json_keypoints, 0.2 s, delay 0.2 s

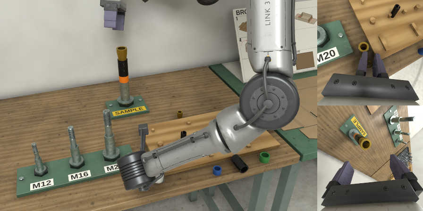R 481 -1 301, -8 41 -91, -25 87 41, 94. L 213 311 31, 12 -73 -67, -99 -16 0, 17. Base. Camera -68 915 672, 33 -77 -55, -92 -39 -1
{"right": {"points": [490.2, -50.0, 410.0, 495.2, -50.9, 277.2, 466.2, 48.8, 324.4]}, "left": {"points": [199.3, 398.5, 111.7, 195.2, 307.6, 31.3, 231.7, 313.4, 31.4]}, "base": [0.0, 0.0, 0.000]}

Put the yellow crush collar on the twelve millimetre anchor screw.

{"right": {"points": [490.0, -49.7, 409.9, 495.0, -50.5, 277.2, 466.0, 49.1, 324.4]}, "left": {"points": [242.5, 416.1, 168.0, 248.6, 326.0, 87.4, 279.9, 333.8, 87.4]}, "base": [0.0, -0.1, 0.000]}
